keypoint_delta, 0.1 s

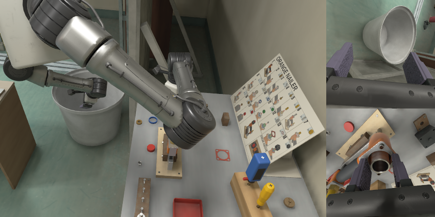R 99 682 796, 2 100 0, 51 -1 86, 40. L -321 903 1042, -53 72 45, -3 -54 84, 94. Base. Camera 891, 5 67 74, 100 -8 0

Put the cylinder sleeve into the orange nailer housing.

R500500500498500496502500504 L500500500 B500500500
